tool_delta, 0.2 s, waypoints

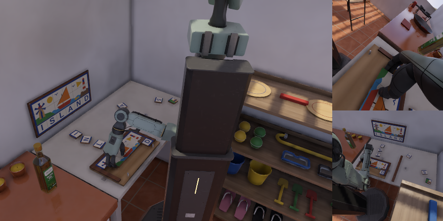R -178 1105 1034, 10 98 18, -47 21 -86, 63, tips 20 15 149, 30 97 150, 8 97 150, -14 49 76. Base. Camera 1145, 5 59 81, 100 -8 0

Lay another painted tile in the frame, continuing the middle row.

R500502500500500500499t500500500i501499500m500499500r500500500 B500500500
